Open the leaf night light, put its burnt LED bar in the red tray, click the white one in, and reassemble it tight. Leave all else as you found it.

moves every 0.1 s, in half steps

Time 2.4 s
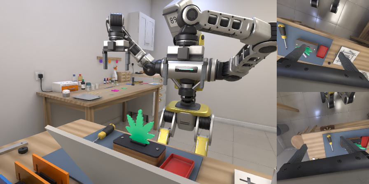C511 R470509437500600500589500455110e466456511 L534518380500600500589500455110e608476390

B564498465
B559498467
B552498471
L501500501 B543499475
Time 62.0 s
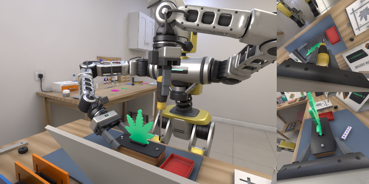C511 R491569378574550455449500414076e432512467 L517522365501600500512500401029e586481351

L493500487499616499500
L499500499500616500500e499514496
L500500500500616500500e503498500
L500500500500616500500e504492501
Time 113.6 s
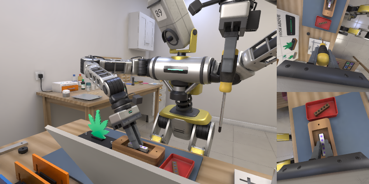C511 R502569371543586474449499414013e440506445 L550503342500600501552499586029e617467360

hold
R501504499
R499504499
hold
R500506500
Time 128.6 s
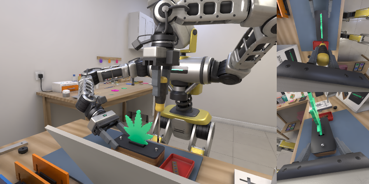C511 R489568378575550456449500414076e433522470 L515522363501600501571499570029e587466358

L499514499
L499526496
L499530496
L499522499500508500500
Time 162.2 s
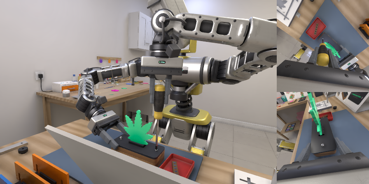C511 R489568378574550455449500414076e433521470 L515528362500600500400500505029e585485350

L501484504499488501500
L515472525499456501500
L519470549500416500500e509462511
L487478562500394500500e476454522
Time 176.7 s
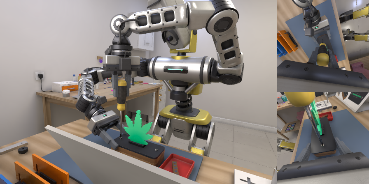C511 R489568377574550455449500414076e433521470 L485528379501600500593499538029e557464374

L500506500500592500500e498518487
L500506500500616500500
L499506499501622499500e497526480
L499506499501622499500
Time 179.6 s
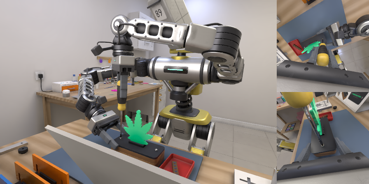C511 R489568377574550455449500414076e433521470 L486528380499600500465500594029e555486362

L500492500500494500500
L500492500500454500500e504482504
L500494500500408500500
L500498500501386501500
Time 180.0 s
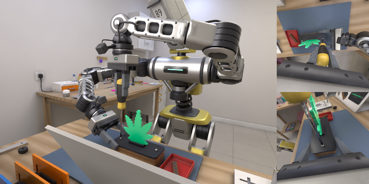C511 R489568378574550455449500414076e433521470 L486527380499600500428500570029e555483363

L500500500500382500500e501486504
L500498500500380500500
L499498501500380500500
L500500500500382500500e502482507
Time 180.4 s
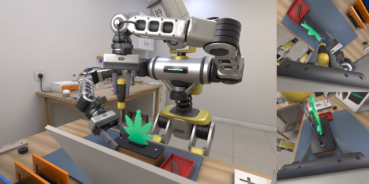C511 R489568377574550455449500414076e433521470 L485527380499600499401499490029e555481364

L500500500500382500500
L500498500499382501500
L500500500500380500500e503482508
L500500500500380500500
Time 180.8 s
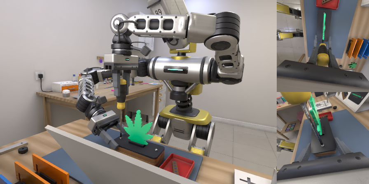C511 R489568377574550455449500414076e433521470 L485527380500600499453499412029e556476366

L499498499500382500500
L499500499500382500500e500480511
L500500500500382500500
L500498500500380500500
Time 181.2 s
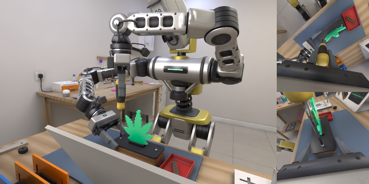C511 R489568377574550455449500414076e433521470 L485527380501600499527499404029e556473368

L500500500500380500500e502480513
L501500499500382500500
L501498499499382501500e504476515
L501498499499382501500
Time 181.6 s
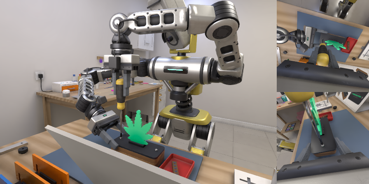C511 R489568377574550455449500414076e433521470 L485527379501600500591499459029e556469370

L500500500500382500500e502476518
L500500500500380500500
L500500500500388500500
L500506500500430500500
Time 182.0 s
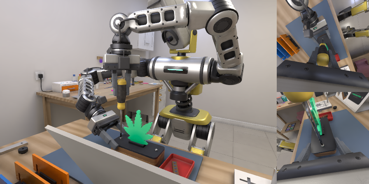C511 R489568377574550455449500414076e433521470 L485527379501600501592499538029e556465374

L500512500500482500500
L501510501500544500500e500506494
L500506500500592500500e498514487
L500506500500616500500
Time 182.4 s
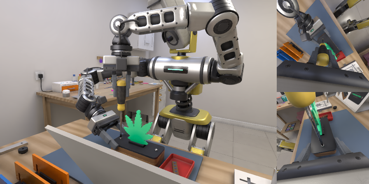C511 R489568377574550455449500414076e433521470 L485528380501600500600499500029e556466373

L500506500500620500500
L500506500500622500500e498524484
L500506500501622499500
L500506500501622499500e497522486
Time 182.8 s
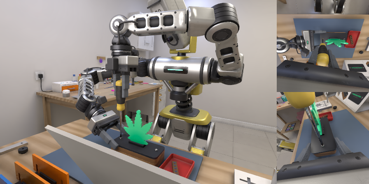C511 R489568377574550455449500414076e433521470 L485528380501600499564499423029e556471369

L500506500501622499500
L500506500500620500500
L500506500500620500500e500522489
L500506500500622500500
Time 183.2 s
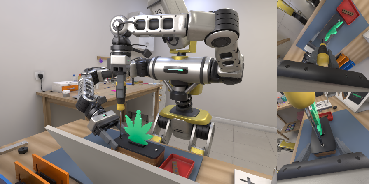C511 R489568377574550455449500414076e433521470 L485528380500600499483499401029e556475367

L500506500500622500500e498520490
L500506500500622500500
L500506500500622500500e500518489
L500506500500620500500
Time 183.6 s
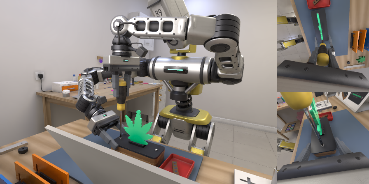C511 R489568377574550455449500414076e433521470 L485528380500600499413499450029e556479365

L501506499500620500500
L501506499500622500500e500518492
L501506499500622500500
L500506500500622500500
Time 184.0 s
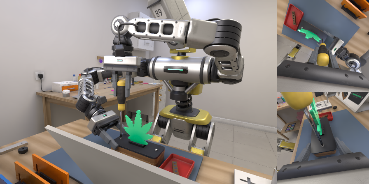C511 R489568377574550455449500414076e433521470 L486528380499600499406499534029e556482363

L500506497500622500500e497518494
L500506497501620499500
L501506499500612500500e499514496
L500506500500572500500
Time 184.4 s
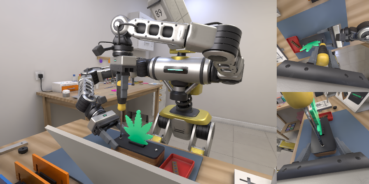C511 R489568377574550455449500414076e433521470 L486528380499600500460500592029e555485362

L500506500500530500500
hold
hold
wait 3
L500498500
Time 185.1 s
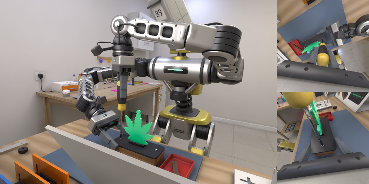C511 R489568377574550455449500414076e433521470 L486528380499600500465500594029e555485362

L500492500500492500500
L500490500500452500500
L500494500500408500500e501484504
L500500500500386500500
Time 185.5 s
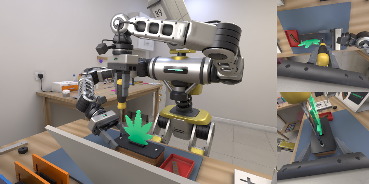C511 R489568377574550455449500414076e433521470 L486527380499600500428500569029e555484363

L500500500500382500500e504482504
L499500501500382500500
L500498500499382501500
L500498500499382501500e502482507
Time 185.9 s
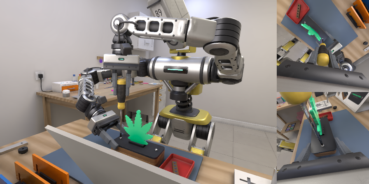C511 R489568377574550455449500414076e433521470 L485527380499600499400499490029e555481364

L499500499500380500500
L497500500500380500500e499482510
L500500500500382500500
L500498500500382500500e502480510
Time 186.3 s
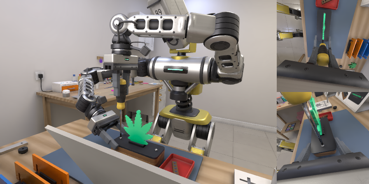C511 R489568377574550455449500414076e433521470 L485527380500600499444499417029e556477366

L500500500500380500500
L500500500500380500500e503480511
L500500500500382500500
L500498500499382501500
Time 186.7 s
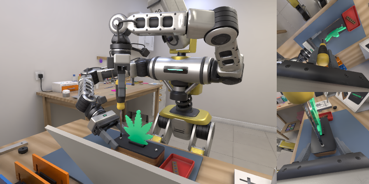C511 R489568377574550455449500414076e433521470 L485527380501600499527499404029e556473368

L500498500499382501500e503478511
L501500499500382500500
L500500497501380501500e503476514
L501500499500380500500
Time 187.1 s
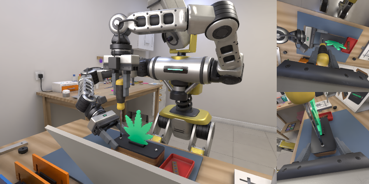C511 R489568377574550455449500414076e433521470 L485527379501600500595499469029e556468371

L500498500499382501500
L500498500499382501500e502476518
L501500501500390500500
L501506501500430500500
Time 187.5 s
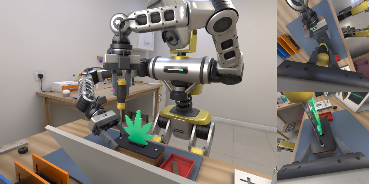C511 R489568377574550455449500414076e433521470 L485527380501600500593499538029e556464374

L501514499500480500500
L500510500500544500500e498510493
L500506500500592500500e498518487
L500506500500616500500
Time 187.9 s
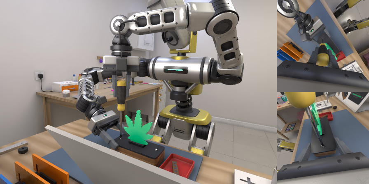C511 R489568377574550455449500414076e433521470 L485528380501600500600499500029e556466373

L499506499501620499500e497526480
L499506499501622499500
L500506500500622500500e497522486
L500506500500622500500
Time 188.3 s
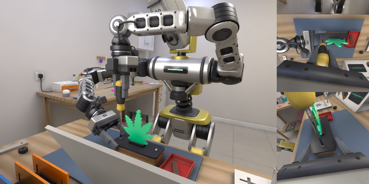C511 R489568377574550455449500414076e433521470 L485528380501600499564499423029e556470369

L500506500500622500500
L500506500500620500500e497522486
L500506500500620500500
L500506500500622500500e498518490
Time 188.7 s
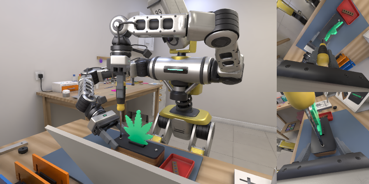C511 R489568377574550455449500414076e433521470 L485528380500600499483499401029e556475367

L500506500500622500500
L500506500500622500500
L500506500500622500500e500520489
L500506500500620500500
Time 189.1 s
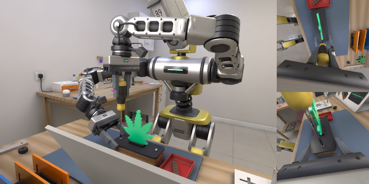C511 R489568377574550455449500414076e433521470 L485528380500600499413499450029e556479365

L500506500500620500500e500518492
L501506499500622500500
L501506499501622499500e500518492
L500506497501620499500
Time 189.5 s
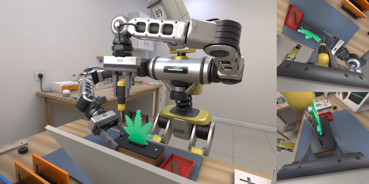C511 R489568377574550455449500414076e433521470 L486528380499600499406500534029e556482363

L501506499500620500500
L501506499500622500500e500516494
L501506499500614500500
L499506499501572499500
